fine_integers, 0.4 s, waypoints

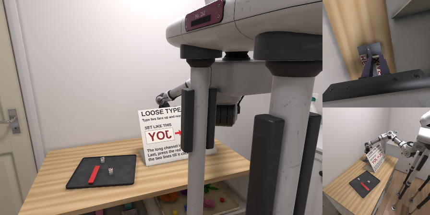R 824 -18 875, 1 -21 -98, -100 -2 -1, 18. Base. Camera -359 401 1358, 93 -29 -25, -30 -95 -3
82446,-1828,87500,21311,-20961,2331,1773,0,0,0

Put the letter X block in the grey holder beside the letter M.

82587,-1887,86549,21315,-20950,2343,0,-9,2,-3
